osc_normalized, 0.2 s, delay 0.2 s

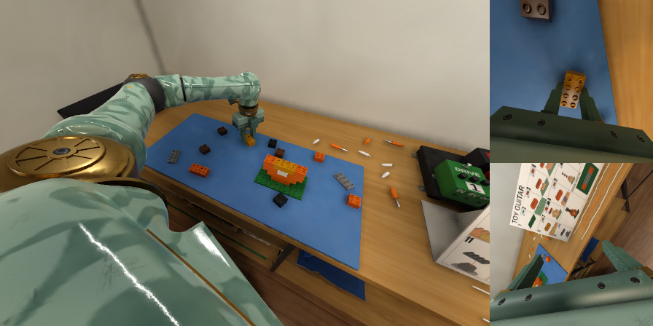R 386 -378 298, 64 19 -74, -36 -78 -51, 110. L 523 428 28, 1 0 -100, 98 -21 1, 31. Base. Head 47 49. Camera 164 57 467, 44 48 -76, 74 -68 0

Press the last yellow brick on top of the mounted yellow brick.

[0.000, 0.000, 0.000, 0.000, 0.000, 0.000, -1.00, -0.011, -0.040, 0.087, 0.000, 0.002, 0.014, 1.00, 0.000, 0.000, 0.000, 0.000, 0.000]
